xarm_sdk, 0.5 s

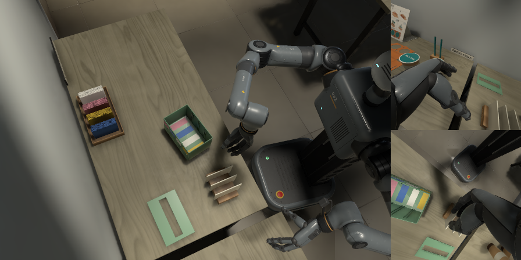R 565 11 1018, 71 19 -68, -68 -4 -73, 20, tips 17 29 124, 25 65 125, 6 65 125, -14 66 121. L 477 332 1041, 54 -51 -67, -62 -78 9, 96, tips 17 13 122, 29 -106 124, 6 -107 125, -18 -107 121. Base. Camera 847 392 2158, -15 -38 -91, -97 23 6
right.set_servo_cartesian([564.6, 11.2, 1018.4, -132.9, 5.8, -80.6])
right.set_gripper_position(176)
right.move_thumb(16.5, 28.7, 123.6)
right.move_index(25.1, 64.9, 124.9)
right.move_middle(5.6, 65.1, 124.6)
right.move_ring(-14.3, 65.7, 121.2)
left.set_servo_cartesian([476.9, 332.0, 1040.6, 171.9, -47.5, -32.8])
left.set_gripper_position(850)
left.move_thumb(16.8, 12.6, 122.0)
left.move_index(29.1, -105.9, 123.5)
left.move_middle(5.6, -106.9, 124.6)
left.move_ring(-18.0, -107.0, 121.0)
base.move(0.0, 0.0, 0.0)

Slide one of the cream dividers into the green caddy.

right.set_servo_cartesian([570.2, 49.2, 1009.7, -140.1, 18.1, -98.9])
right.set_gripper_position(182)
right.move_thumb(16.4, 28.4, 123.6)
right.move_index(24.7, 65.2, 125.2)
right.move_middle(5.6, 65.3, 124.7)
right.move_ring(-14.8, 65.6, 121.2)
left.set_servo_cartesian([476.8, 332.0, 1040.8, 171.9, -47.5, -32.8])
